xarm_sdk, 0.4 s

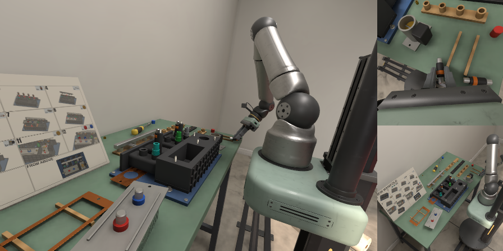R 233 -308 34, 48 34 -81, 44 -89 -12, 19. Base. Camera 135 655 311, 35 -90 -26, -91 -39 12
arm.set_servo_cartesian([232.7, -307.7, 34.0, -171.7, -35.4, 21.7])
arm.set_gripper_position(149)
base.move(0.0, 0.0, 0.0)

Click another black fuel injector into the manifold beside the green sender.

arm.set_servo_cartesian([277.5, -295.3, 114.6, -166.2, -33.0, 15.5])
arm.set_gripper_position(3)
